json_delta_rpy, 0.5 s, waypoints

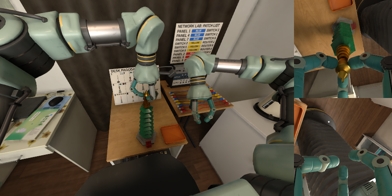R 307 -315 261, -59 1 -80, -80 3 59, 22, tips 0 -16 133, 18 10 147, -18 11 146. L 420 -98 339, 1 1 -100, -98 -20 -1, 20, tips 0 18 131, 15 -9 132, -15 -9 132. Base. Camera 107 -23 612, 73 -18 -66, -24 -97 0

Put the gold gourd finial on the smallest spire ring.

{"right": {"position": {"x": 0.2, "y": 0.0, "z": -0.1}, "grip": 0.15, "thumb": {"thumb_x": 0.0, "thumb_y": -0.3, "thumb_z": 0.1}, "index": {"index_x": -0.5, "index_y": -0.5, "index_z": 0.8}, "middle": {"middle_x": -0.3, "middle_y": -0.6, "middle_z": -0.1}}, "left": {"position": {"x": 0.5, "y": -0.1, "z": -0.3}, "rotation": {"roll": 0.0, "pitch": 0.7, "yaw": -28.7}, "grip": 0.04, "thumb": {"thumb_x": 0.0, "thumb_y": -3.5, "thumb_z": -1.8}, "index": {"index_x": -6.4, "index_y": 3.5, "index_z": -3.3}, "middle": {"middle_x": 6.7, "middle_y": 2.3, "middle_z": -3.7}}, "base": {"forward": 0.1, "left": 0.0, "turn_left": 0.0}}
